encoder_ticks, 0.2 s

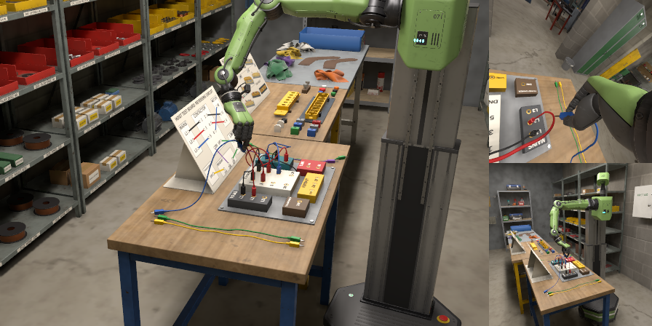R joints -56 97 80 39 50, 352 -495 1019, 11 -1 -99, 59 81 5, 1, tips 14 35 125, 17 57 126, 6 45 63, -10 43 56. Torso joints 890. Base. Camera 1877 183 1676, -84 -37 -40, -41 91 1
1409,3151,2956,2490,2620,1,14,35,125,17,57,126,6,45,63,-10,43,56,890,0,0,2048

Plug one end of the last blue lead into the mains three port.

1435,3112,3038,2398,2527,0,18,58,115,20,33,115,6,45,63,-10,42,56,889,0,0,2048
